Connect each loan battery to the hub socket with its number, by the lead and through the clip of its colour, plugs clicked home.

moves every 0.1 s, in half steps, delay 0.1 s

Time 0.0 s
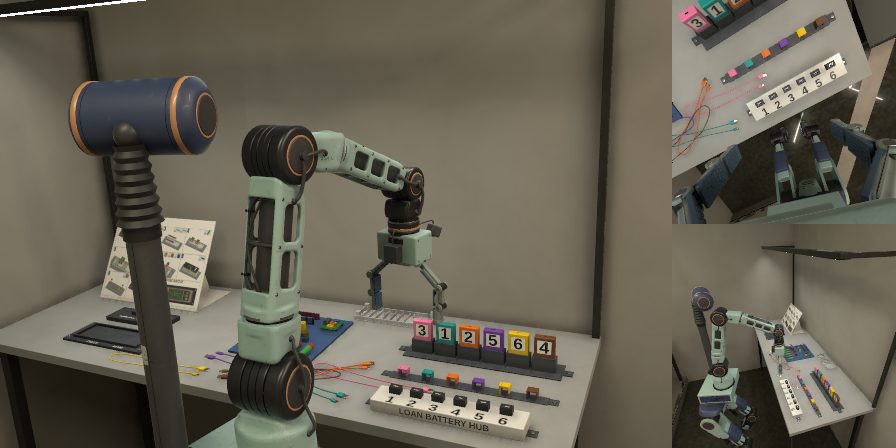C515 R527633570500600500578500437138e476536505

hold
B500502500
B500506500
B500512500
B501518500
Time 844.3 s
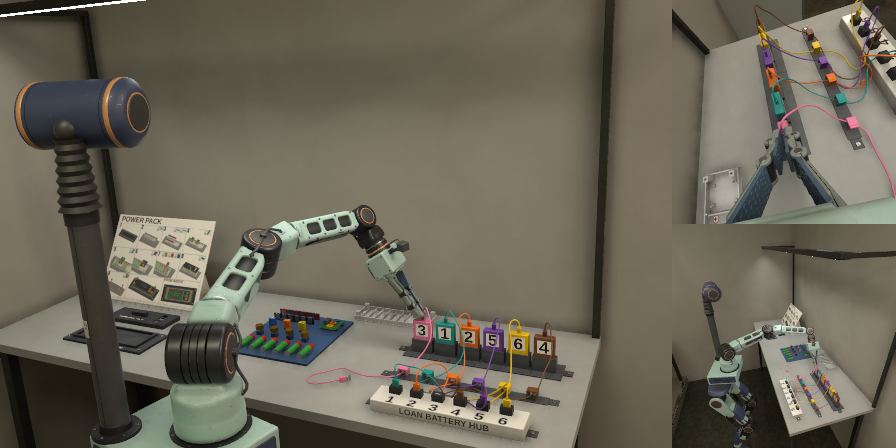C515 R541665657550584479457503410005e449607606

hold
hold
hold
hold
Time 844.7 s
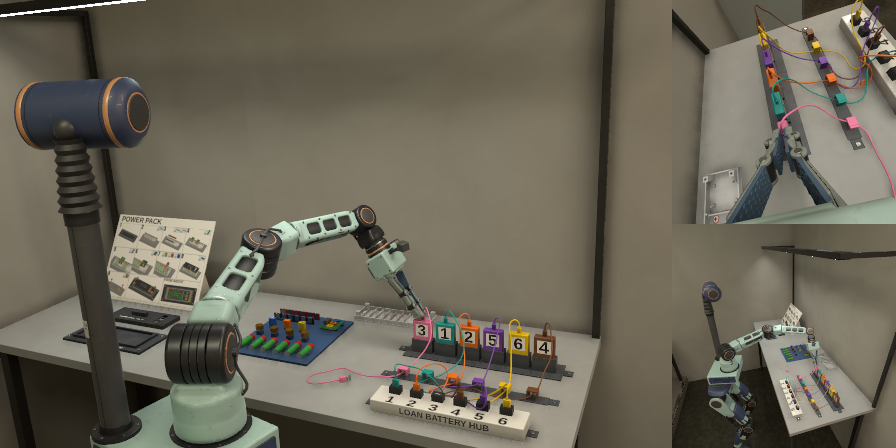C515 R541665657550584479457503410005e449607606

hold
hold
hold
hold
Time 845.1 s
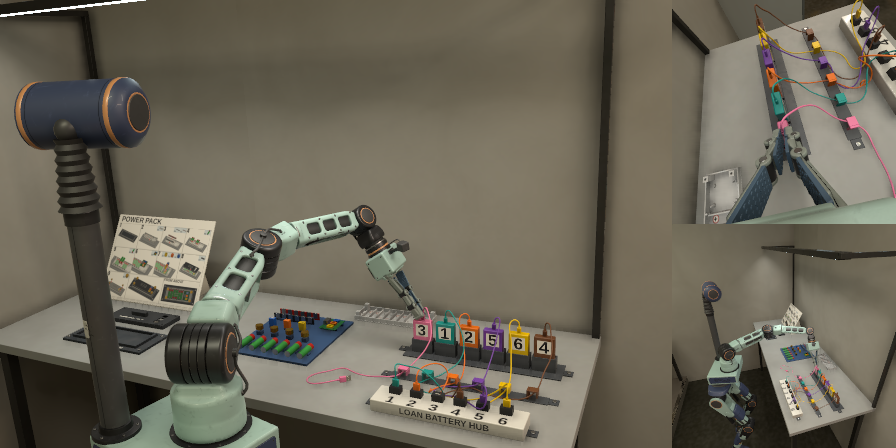C515 R541665657550584479457503410005e449607606

hold
hold
hold
hold
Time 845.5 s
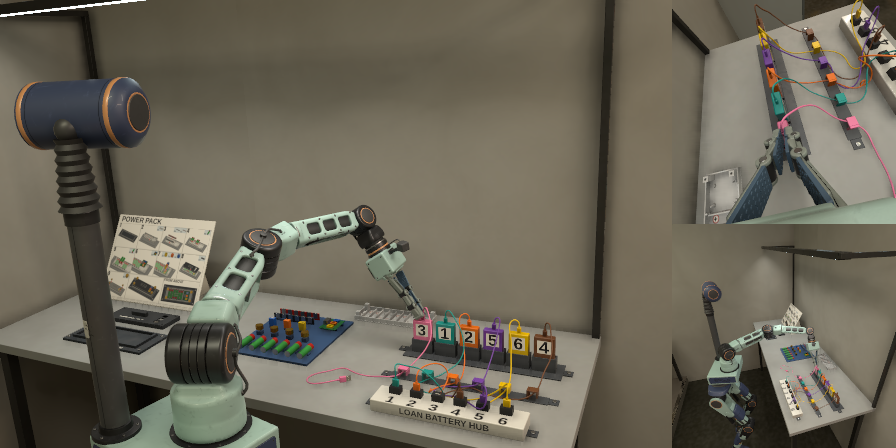C515 R541665657550584479457503410005e449607606

hold
hold
hold
hold
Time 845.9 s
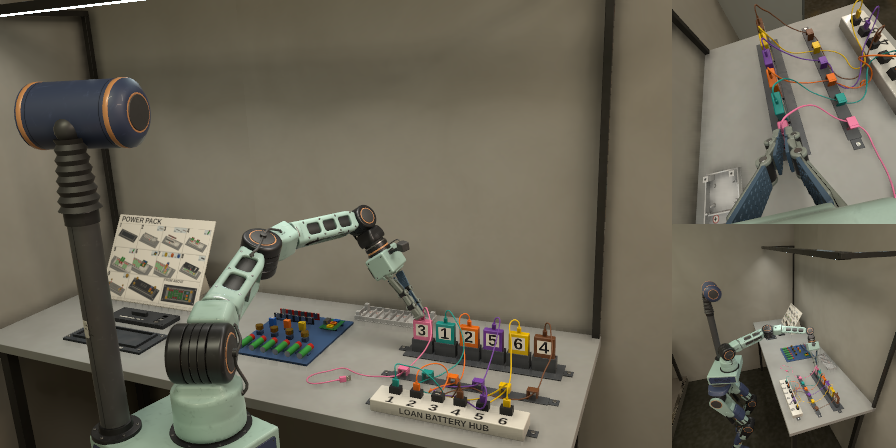C515 R541665657550584479457503410005e449607606

hold
hold
hold
hold
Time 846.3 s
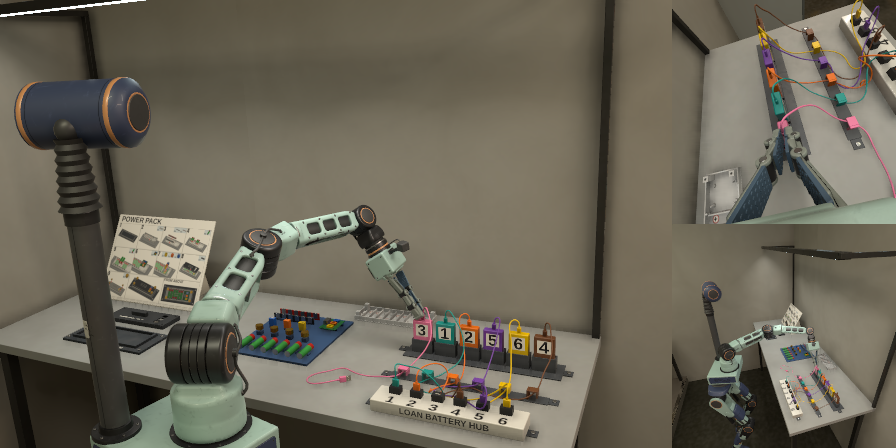C515 R541665657550584479457503410005e449607606

hold
hold
hold
hold
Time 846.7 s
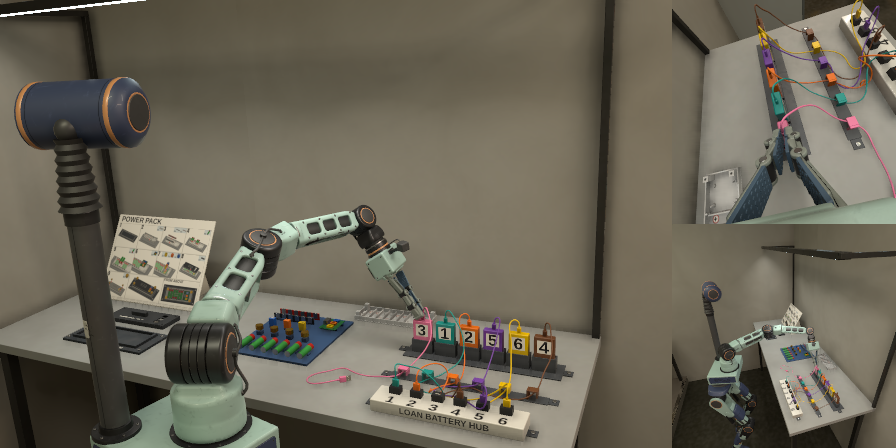C515 R541665657550584479457503410005e449607606

hold
hold
hold
hold
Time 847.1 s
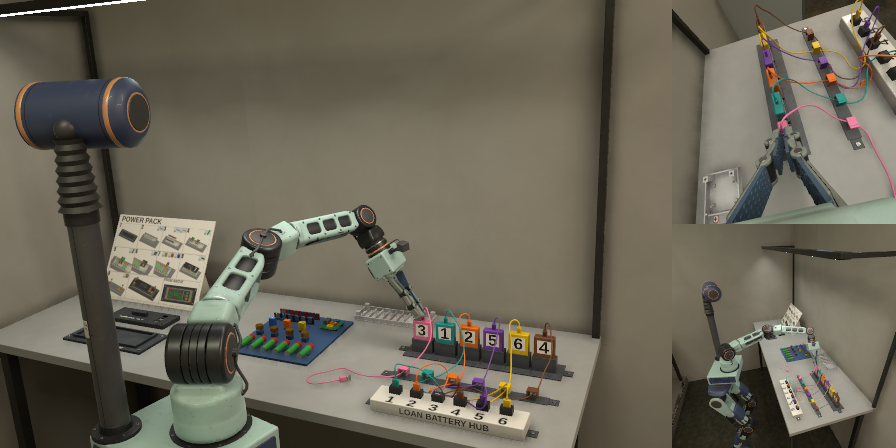C515 R541665657550584479457503410005e449607606

hold
hold
R499504502502500501511
hold
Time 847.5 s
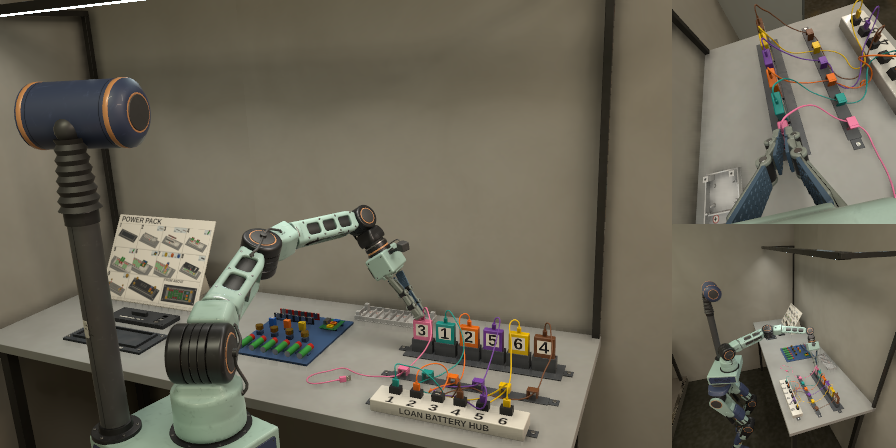C515 R541665657550584479457503410005e449607606

R499502502
hold
hold
R496496502
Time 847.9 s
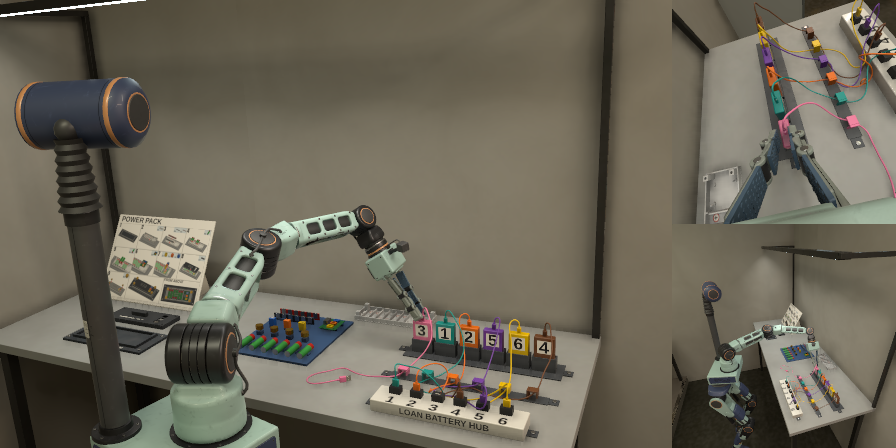C515 R541666657550584479457503410017e448606606

R492488503
R486472507
R478458510
R475448510
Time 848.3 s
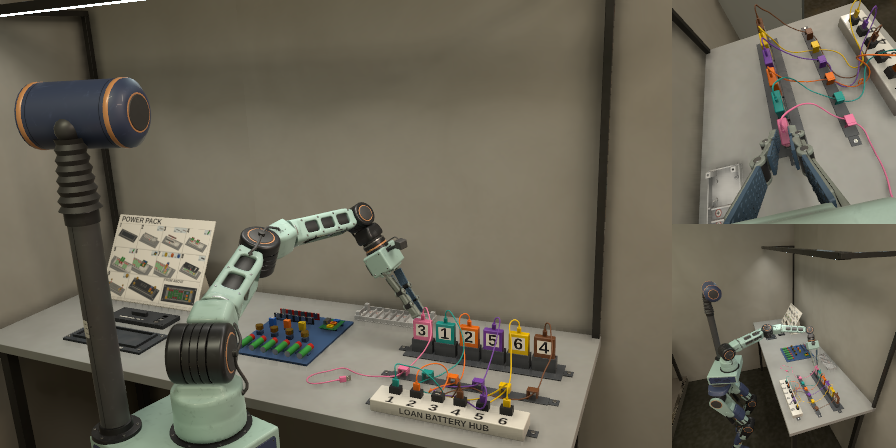C515 R539662658550584479457503410017e447604605

R476444509e494486498
R476442506507502501500e480478498
R475444502516506503500
R468452494533512508500
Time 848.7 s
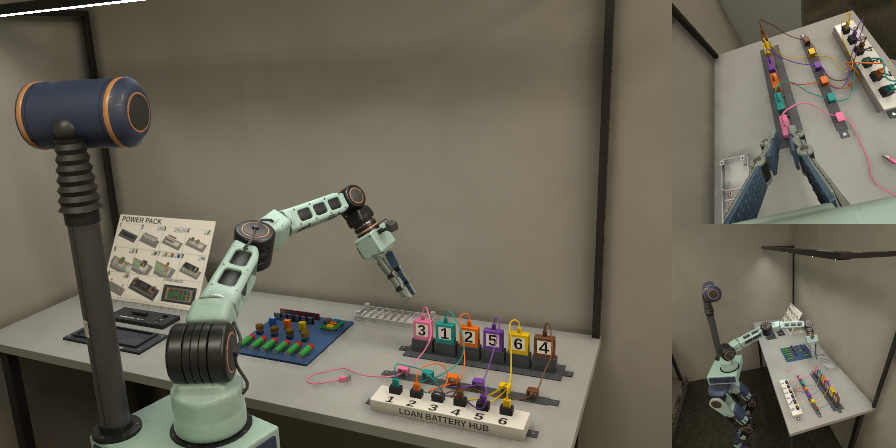C515 R533649660549585482456507411017e443598604

R464470484549516514500
R457484479556522518500
R456490477558526519500
R456496475558532519500
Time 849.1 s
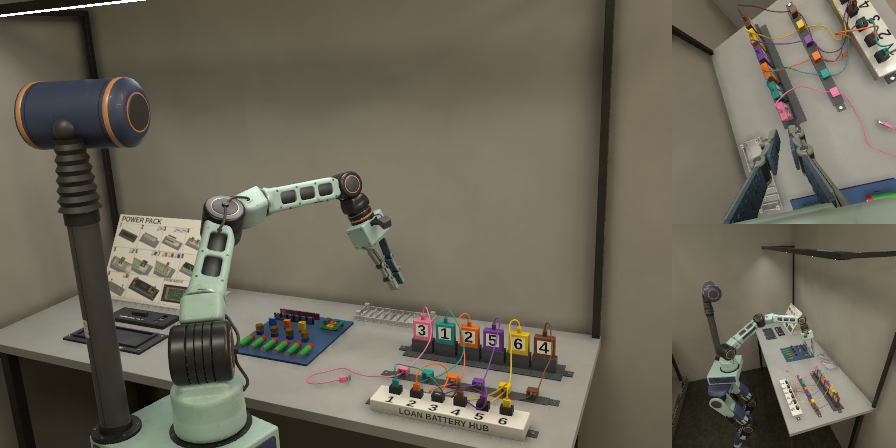C515 R525643656539592510442532425017e426578596

R454496470558536522500
R454498470555540525500
R453502469551544526500e466438436
R453506469549546527500e468448440
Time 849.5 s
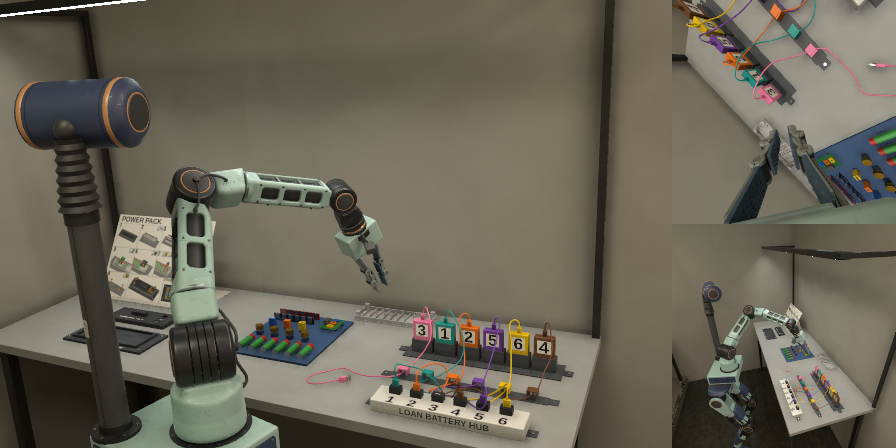C515 R515642650530586541419546464017e416562581

R452510466546550527500
R452516463540552527500
R449522461539556529500
R449526458533558526500
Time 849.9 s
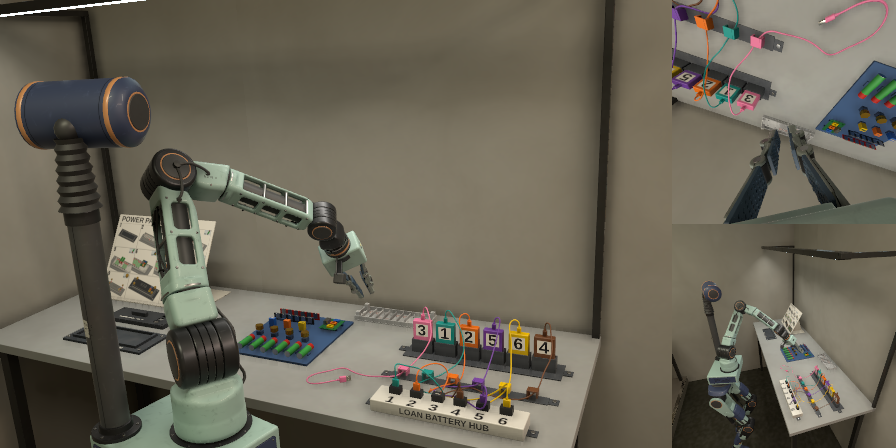C515 R504645642533575557406532512017e410552567

R450528457527556524500e451492459
R448532460523560523500e440504466
R446536458520566523500e442504463
R449542458517570517500e455502466
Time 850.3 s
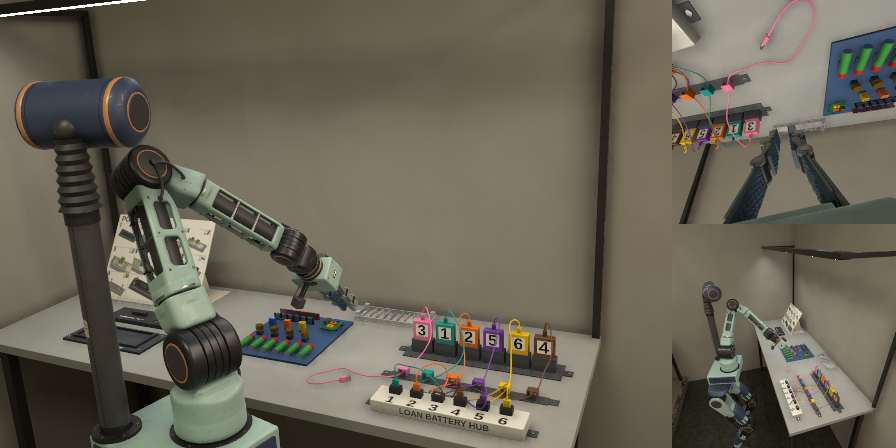C515 R492652633545571554419508558017e397551559

R452550458511572512500
R459558462506570505500
R467564465501564498500
R469570465498550496500
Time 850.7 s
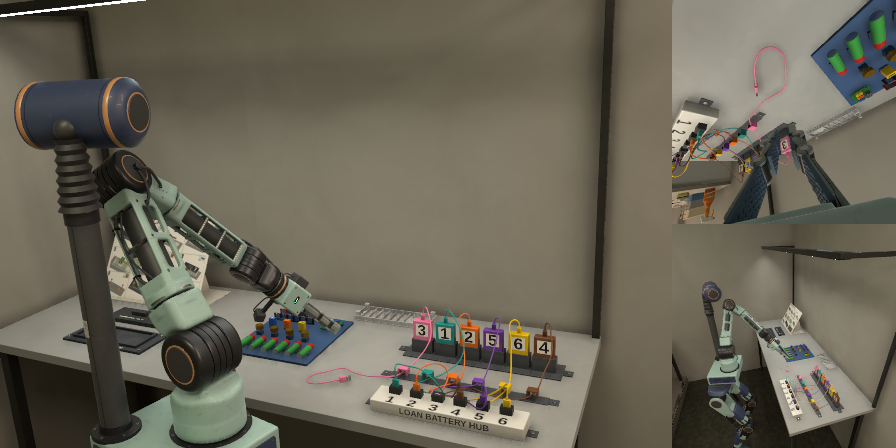C515 R483663624564570531459497591017e391555559

R473574463495536496500
R482560469497522497500
R489542479
R492520491
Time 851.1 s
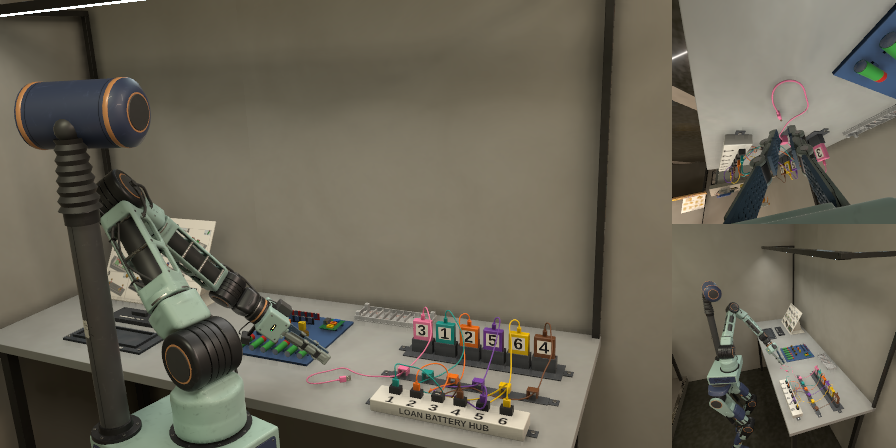C515 R478677617572568514482499598017e384565567

R498506496
hold
hold
hold
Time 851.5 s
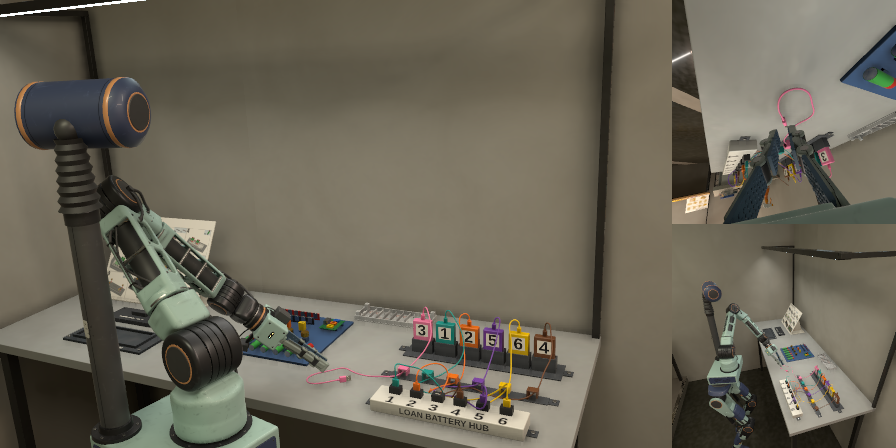C515 R477679616571569514482499598017e384565567

hold
hold
hold
hold
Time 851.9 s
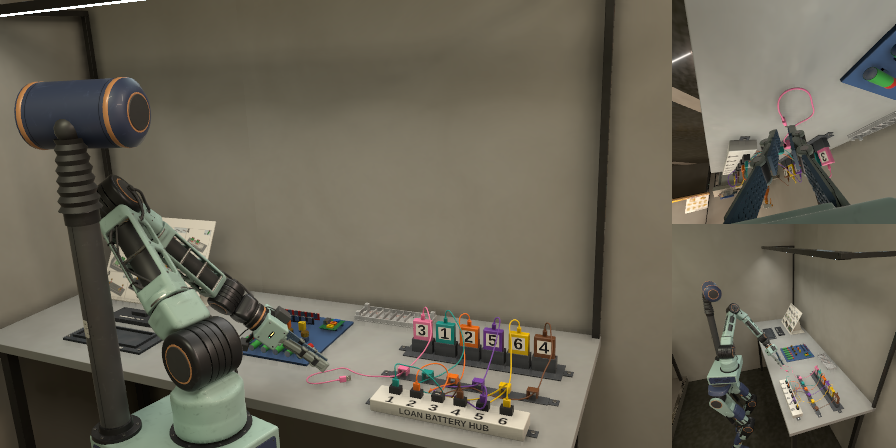C515 R477679616571569514482499598017e384565567

hold
hold
hold
hold
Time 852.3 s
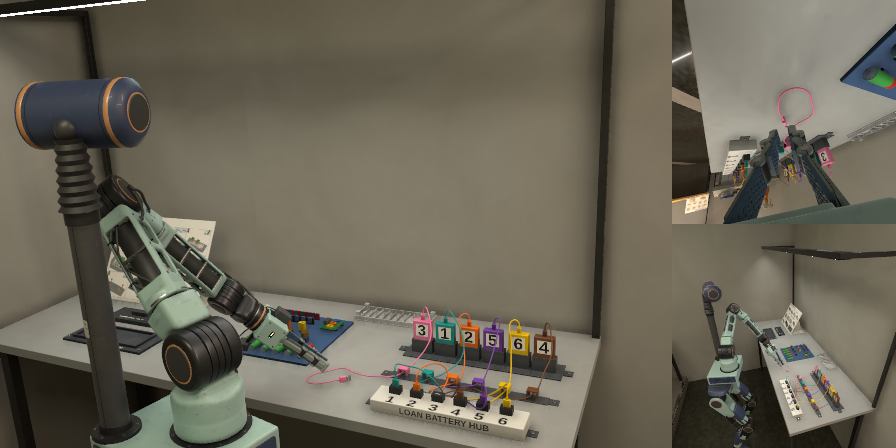C515 R477679616571569514482499598017e384565567

hold
hold
hold
hold
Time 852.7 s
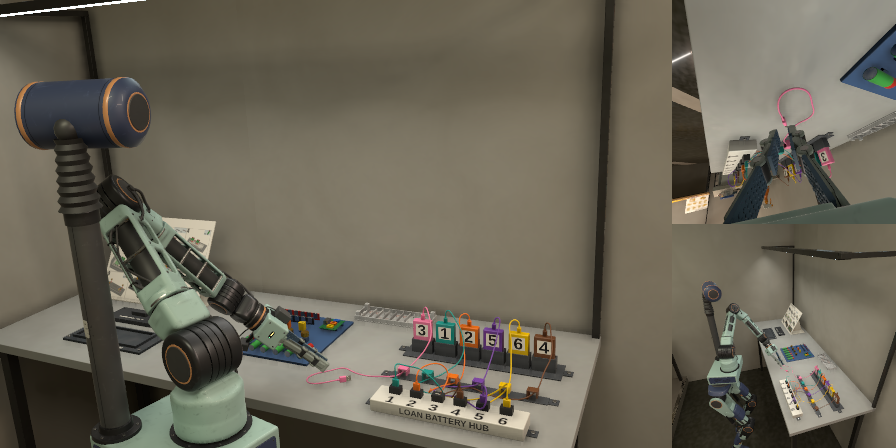C515 R477679616571569514482499598017e384565567

hold
hold
hold
hold
